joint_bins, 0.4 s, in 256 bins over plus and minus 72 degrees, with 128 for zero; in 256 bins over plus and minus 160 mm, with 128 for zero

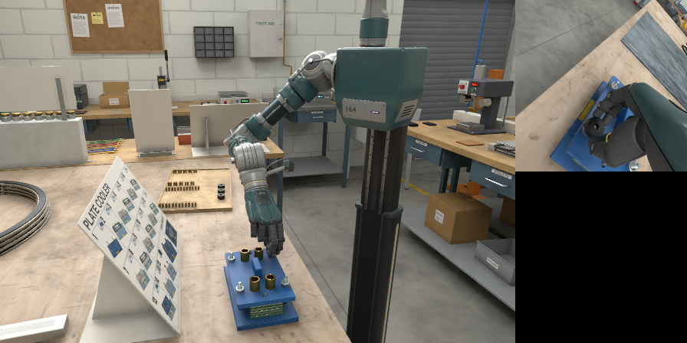R joints 33 36 -52 108 56 -62 -13, 465 -7 89, 2 1 -100, 42 91 2, 25, tips 15 30 123, 24 71 126, 6 69 125, -10 40 60, -21 40 55. Torso joints 874. Base. Camera 1042 529 545, -67 -67 -32, -71 71 0

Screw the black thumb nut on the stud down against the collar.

147 118 119 100 172 102 46 60 128 128 129 127 129 128 128 125 129 128 128 133 128 127 132 128 128 128 128
